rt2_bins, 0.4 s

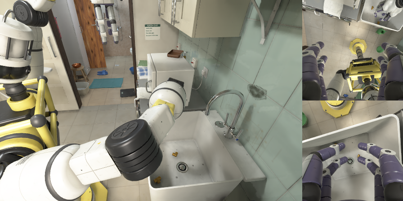R 723 -246 341, -16 13 -98, 62 79 1, 44, tips 29 -38 233, 29 31 232, -29 31 232, -29 -31 232. L 564 93 882, 0 0 -100, -16 -99 0, 202, tips 29 117 235, 29 -117 235, -29 -117 234, -29 117 235. Camera 334 -835 1059, 40 72 -57, 87 -49 0

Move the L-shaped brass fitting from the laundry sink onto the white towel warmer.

0 157 137 55 128 136 111 181 128 120 130 128 141 131 128 141 131 128 115 132 128 128 128 128 128 128 0 128 128 128 128 128 128 128 128 128 128 128 128
